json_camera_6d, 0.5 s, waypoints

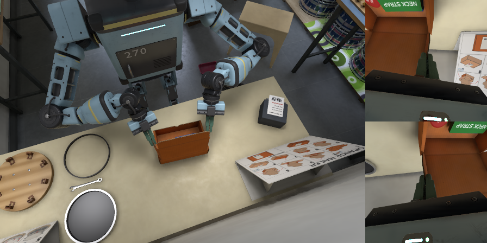R -126 87 898, 35 84 40, 86 -46 22, 2. L 114 32 921, -2 93 37, 100 4 -5, 2. Base. Camera 1873, -1 -41 -91
{"right": {"position": [-0.126, 0.087, 0.898], "rotation": [-0.372, -0.267, 0.889, 0.858, -0.464, 0.220], "gripper": 0.002}, "left": {"position": [0.114, 0.032, 0.921], "rotation": [0.060, -0.366, 0.929, 0.998, 0.045, -0.047], "gripper": 0.002}, "base": [0.000, 0.000, 0.000]}

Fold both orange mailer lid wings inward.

{"right": {"position": [-0.113, 0.069, 0.931], "rotation": [-0.085, -0.121, 0.989, 0.984, -0.164, 0.064], "gripper": 0.000}, "left": {"position": [0.090, 0.021, 0.946], "rotation": [-0.157, -0.096, 0.983, 0.955, -0.267, 0.127], "gripper": 0.000}, "base": [0.000, 0.000, 0.000]}
